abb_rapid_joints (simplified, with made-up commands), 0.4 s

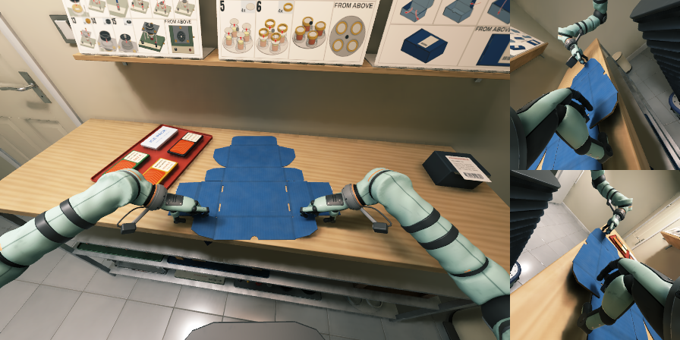R joints 25 49 -17 114 110 -87 -15, 414 -175 29, 3 14 -99, 17 97 14, 29, tips 13 10 91, 13 68 92, 5 37 62. L joints 33 61 -32 114 112 -69 -21, 415 172 29, 2 -14 -99, -17 98 -14, 29, tips 13 -11 91, 13 -68 91, 6 -37 62. Torso joints 245. Base. Head 0 39. Camera 143 0 513, 70 -1 -72, -1 -100 0
T_ROB_R: MoveAbsJ [25.5,48.8,-17.2,114.2,110.1,-87.4,-15.5], v10, fine, tool0;
T_ROB_R: g_MoveTo 29.5;
T_ROB_R: Set_thumb [12.9,10.4,90.6];
T_ROB_R: Set_index [13.2,68.1,91.8];
T_ROB_R: Set_middle [4.8,36.9,62.0];
T_ROB_L: MoveAbsJ [33.0,61.1,-31.8,114.3,111.9,-69.4,-21.0], v10, fine, tool0;
T_ROB_L: g_MoveTo 28.7;
T_ROB_L: Set_thumb [12.8,-11.0,90.7];
T_ROB_L: Set_index [12.9,-67.9,91.4];
T_ROB_L: Set_middle [5.5,-36.7,62.3];
Set_torso [245.2];
Set_base [0.0,0.0,0.0];
Set_head [-0.4,38.5];

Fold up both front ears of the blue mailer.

T_ROB_R: MoveAbsJ [25.5,48.3,-17.7,114.2,109.4,-87.1,-15.3], v10, fine, tool0;
T_ROB_R: Set_thumb [12.8,10.5,90.6];
T_ROB_R: Set_index [13.2,68.2,91.8];
T_ROB_R: Set_middle [4.8,36.9,61.9];
T_ROB_L: MoveAbsJ [33.0,60.6,-32.3,114.4,111.0,-69.1,-20.7], v20, fine, tool0;
T_ROB_L: g_MoveTo 28.8;
T_ROB_L: Set_thumb [13.4,-10.4,90.4];
T_ROB_L: Set_index [12.9,-68.2,91.8];
T_ROB_L: Set_middle [5.5,-36.7,62.4];
Set_head [-0.4,38.6];
